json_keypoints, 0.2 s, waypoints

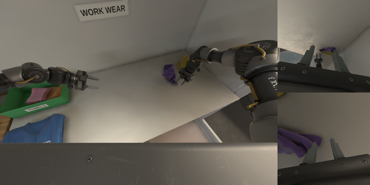R 643 -362 57, 9 4 -100, -89 -45 -10, 38. L 525 285 179, 30 -69 -66, 94 10 32, 50. Base. Head 0 56. Camera 121 0 666, 56 0 -83, 0 -100 0
{"right": {"points": [632.7, -367.3, 176.9, 668.7, -349.0, 60.2, 617.6, -375.0, 54.6]}, "left": {"points": [488.9, 367.1, 257.9, 558.3, 288.3, 190.0, 492.0, 280.9, 167.4]}, "base": [0.0, 0.0, 0.000], "head": [-0.001, 0.977]}

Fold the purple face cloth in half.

{"right": {"points": [636.2, -368.5, 172.8, 669.4, -350.0, 55.7, 621.5, -375.9, 50.8]}, "left": {"points": [479.2, 360.9, 240.7, 548.8, 277.2, 179.2, 481.8, 263.7, 162.0]}}
